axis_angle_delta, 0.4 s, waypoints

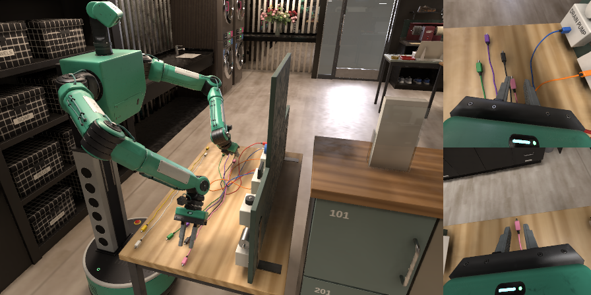R 601 -444 884, 1 -64 -76, -100 -3 1, 28. L 590 265 880, 23 61 -76, 94 -34 1, 30. Base. Camera 955 -1148 1649, -27 85 -45, 96 29 -1

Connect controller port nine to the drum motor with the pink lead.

right position: 0.3 -1.8 -4.6; rotation: 0.55 -0.42 -0.72 0.7
left position: -0.5 0.3 -4.0
base: 0.0 0.0 0.0
